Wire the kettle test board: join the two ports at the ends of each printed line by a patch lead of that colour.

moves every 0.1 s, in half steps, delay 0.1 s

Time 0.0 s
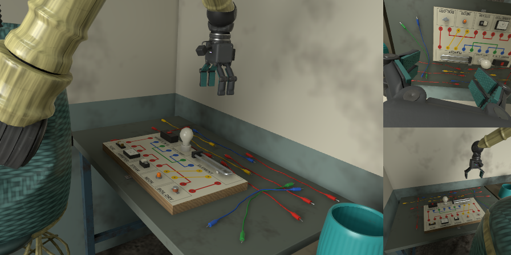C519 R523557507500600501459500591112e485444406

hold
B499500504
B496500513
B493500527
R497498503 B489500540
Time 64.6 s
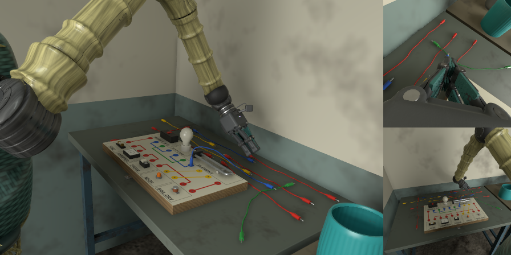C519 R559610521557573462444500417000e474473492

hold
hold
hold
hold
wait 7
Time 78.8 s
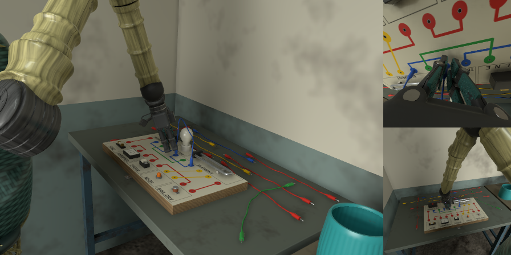C519 R487623550532595502494500600010e439464499

R500516500
R500518500500500503500
R503524500500498506500e534510505
R503526500e538512504
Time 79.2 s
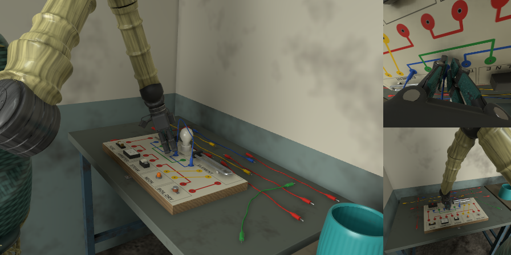C519 R487625550532595502494500600010e438465500

Re527510503
R501518501498500504500
R500514500498500504500
R500508500499500501500
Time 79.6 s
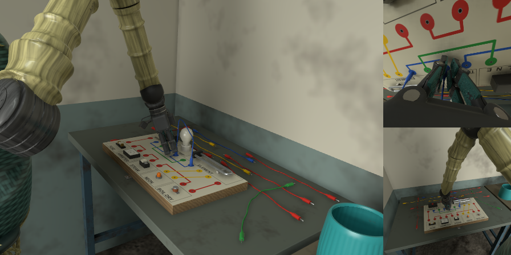C519 R487625550532595502494500600010e440465500

R500506500
R500502500500500500513
hold
hold
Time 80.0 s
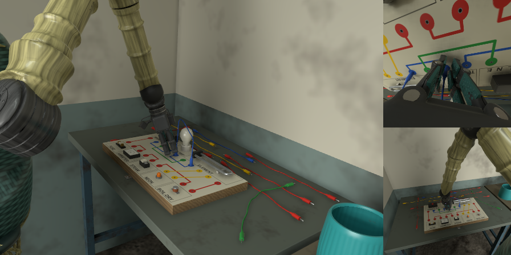C519 R487626550533594502494500600023e439465500

hold
hold
hold
R486476499498500510500
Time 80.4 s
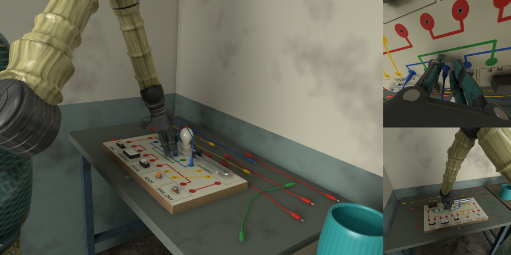C519 R487626550532595502494500600024e439465500

R472450498499500520500
R463426495498500528500e601450406
R459416491497498532500e612454391
R473404482497494527500e604456382
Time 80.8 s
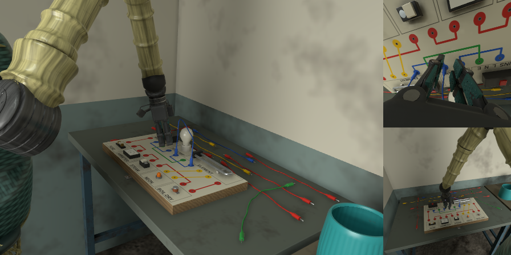C519 R481614549518598501493500600024e452458489

R496398466499488520500
R515396451499484511500
R529400442498480507503
R538412434497476505503e558474373
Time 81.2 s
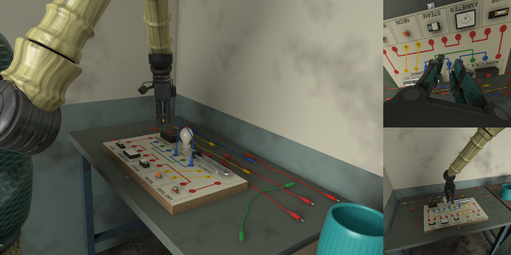C519 R481593541506600502484499599024e469448463

R547426423497474508503e573488365
R556448412495472512500e588508367
R559468404492468518504
R561486400489466521500
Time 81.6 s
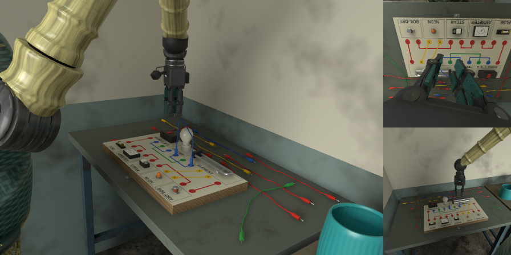C519 R491579524499600500465500594031e483445435

R561496397489464521503e588552389
R561502397486464520500e579556400
R561502397485466519503e566556412
R561502397482466519500e554550422
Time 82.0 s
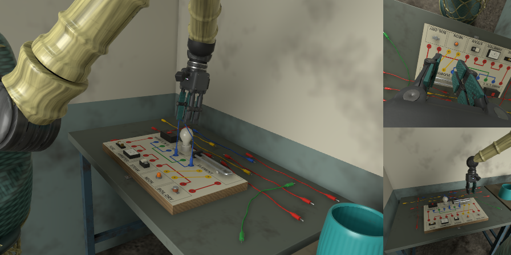C519 R504578503485598490442499581038e502456410

R561502397481464517504e543546432
R561500397479464516500e533540441
R562502396479464516503e524534449
R562504396478464514500e518526460
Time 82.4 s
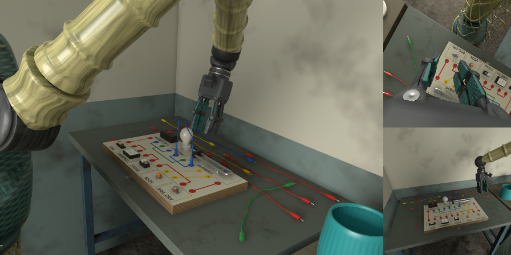C519 R517579481477594473423500564046e512466394

R561508397474466513500e516522473
R559520401469466514500e520522495
R558540405465468515504e524522521
R550562418460472515500e531526556
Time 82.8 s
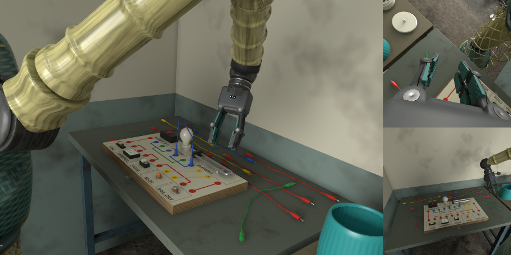C519 R529582459476584451410500543049e516472387

R541580429455476513500e538534584
R531586445455480513500e540542601
R522588459460486512500e539550610
R519586467463488509500e536556610
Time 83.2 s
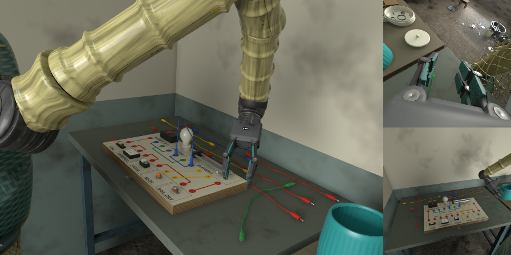C519 R537599445478562425404500528050e524480402

R517582471464490508500e532564605
R514578474466492507500e529570598
R513570478470492505500e519562596
R510556481476492503500e501542606
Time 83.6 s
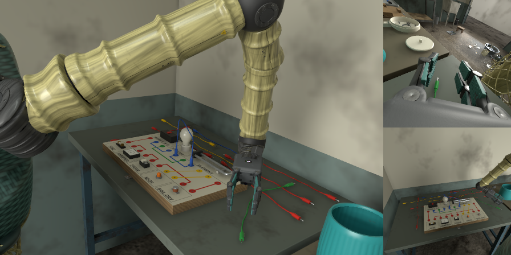C519 R541617439479539410403500522050e531493424

R503534489486496502500e493520579
hold
hold
hold
